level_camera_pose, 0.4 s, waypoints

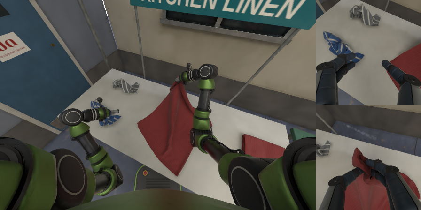R 167 510 553, -4 83 56, 100 6 -2, 0, tips 0 -13 143, 12 2 146, -12 3 145. L -298 572 357, 1 77 64, 100 0 -1, 60, tips 0 40 145, 12 -38 146, -12 -38 147. Base. Head 0 55. Camera 1592, 0 82 57, 100 0 0
R542628388496583556600506498000t500500500i500500500m500500500 L425643339501577564600500499060t500500500i500500500m500500500 B500500500 E500500

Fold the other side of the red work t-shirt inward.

R541600387500577564597515482000t500528483i500476485m500480488 E500499
